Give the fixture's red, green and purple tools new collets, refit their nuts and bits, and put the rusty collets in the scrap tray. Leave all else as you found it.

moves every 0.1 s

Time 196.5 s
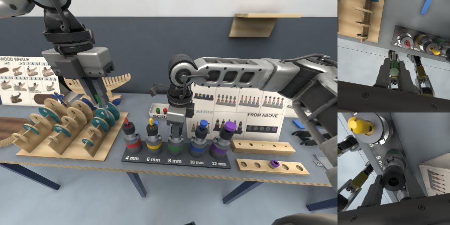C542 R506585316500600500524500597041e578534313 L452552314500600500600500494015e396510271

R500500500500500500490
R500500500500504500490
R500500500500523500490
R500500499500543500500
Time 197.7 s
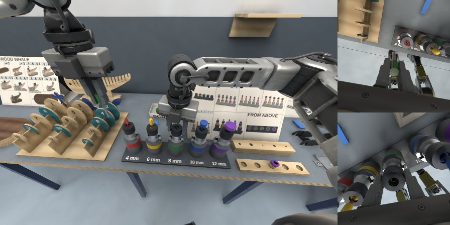C542 R506585316500600500591500458040e578533314 L452552314500600500600500494015e396510271

R501499500500556500500
R501499500500556500500e502494499
R501499500500555500500
R500499500500556500500
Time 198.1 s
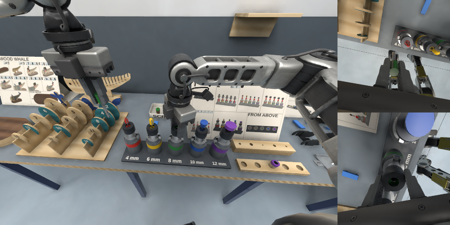C542 R506585316500600500532500405040e578532313 L452551314500600500600500494015e396510271

R500500500500556500500
R500499500500556500500
R500499499500556500500
R500499499500556500500
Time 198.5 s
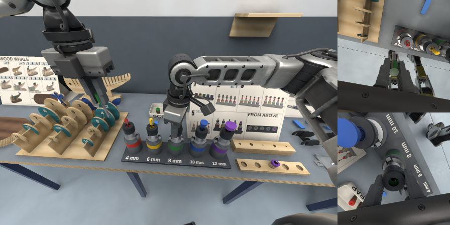C542 R506585316500600500452500412040e578531313 L452551314500600500600500494015e396510271

R500499499500555500500e499496500
R500499499500555500500
R500499499500556500500
R500499499499556500500e499495500
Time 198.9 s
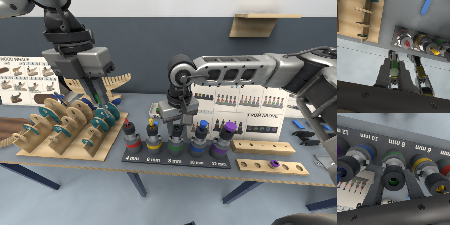C542 R506585316500600501403500475040e578531313 L452552314500600500600500494015e396510271

R500499499499556500500
R500499499500556500500
R500499499500556501500
R500499499500556501500
